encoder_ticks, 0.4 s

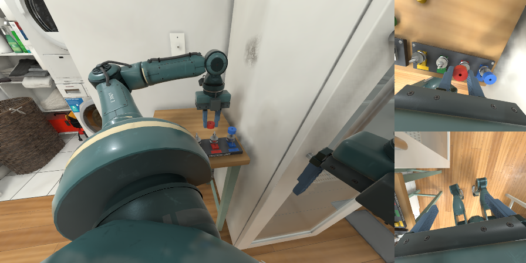R joints 111 5 -77 105 -66 98 -76, 283 56 167, 0 0 -100, 0 -100 0, 110. L joints 48 105 -33 121 106 -98 95, 292 438 109, 0 1 -100, 96 -29 0, 32. Torso joints 256. Base. Head 65 36. Camera 67 79 379, 34 73 -59, 90 -43 0
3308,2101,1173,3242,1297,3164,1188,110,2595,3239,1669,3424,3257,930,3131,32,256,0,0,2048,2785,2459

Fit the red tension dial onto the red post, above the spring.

3308,2101,1173,3243,1298,3164,1188,110,2577,3181,1707,3427,3236,901,3179,24,256,0,0,2048,2784,2459
